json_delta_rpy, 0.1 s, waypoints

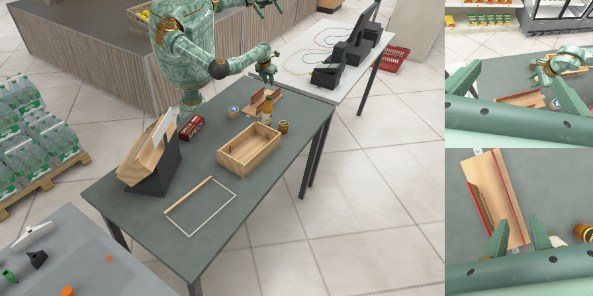R 492 1 184, 19 25 -95, 93 -37 9, 32. L 432 175 485, 68 -53 -51, -63 -77 -3, 110. Base. Camera 805 -1423 1020, -29 68 -68, 93 37 -2

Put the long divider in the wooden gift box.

{"right": {"position": {"x": -1.2, "y": 21.6, "z": -62.7}, "rotation": {"roll": 0.6, "pitch": 2.2, "yaw": 3.0}}, "left": {"rotation": {"roll": -0.1, "pitch": 0.0, "yaw": 0.0}}, "base": {"forward": 0.3, "left": 0.3, "turn_left": 0.0}}
